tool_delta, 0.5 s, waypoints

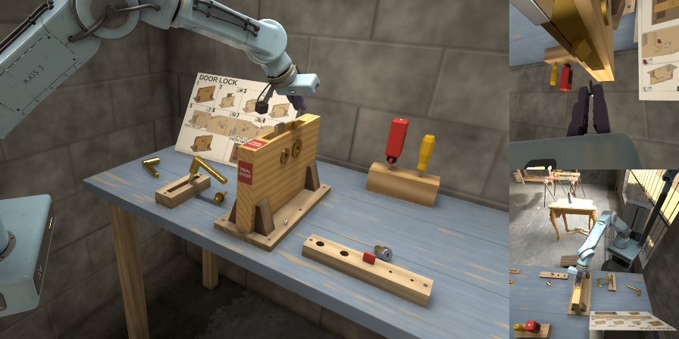R 122 214 861, 50 78 38, -75 17 64, 8. Base. Camera 486, 2 42 91, 100 -5 0

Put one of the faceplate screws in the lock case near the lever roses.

R501508510493501525492 B500500500
